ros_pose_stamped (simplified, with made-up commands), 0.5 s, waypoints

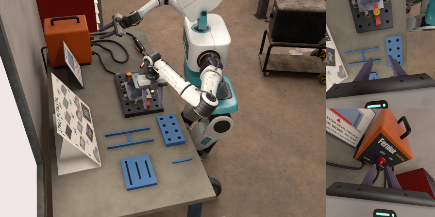R 621 -351 158, 82 -22 -53, 15 -81 57, 37. L 338 351 178, 0 0 -100, -98 -18 0, 60. Base. Camera 401 1652 1308, -6 -75 -66, -100 7 2
right_pose: {position: {x: 0.6206, y: -0.3507, z: 0.1579}, orientation: {x: 0.850, y: 0.205, z: 0.426, w: 0.233}}
right_gripper: {position: 0.0369}
left_pose: {position: {x: 0.3383, y: 0.3510, z: 0.1780}, orientation: {x: -0.768, y: 0.640, z: 0.000, w: 0.000}}
left_gripper: {position: 0.0595}
base: {forward: 0.0000, left: 0.0000, turn_left: 0.000}

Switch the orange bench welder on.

right_pose: {position: {x: 0.6482, y: -0.3584, z: 0.1408}, orientation: {x: 0.849, y: 0.209, z: 0.425, w: 0.234}}
left_pose: {position: {x: 0.3383, y: 0.3509, z: 0.1779}, orientation: {x: -0.768, y: 0.640, z: 0.000, w: 0.000}}
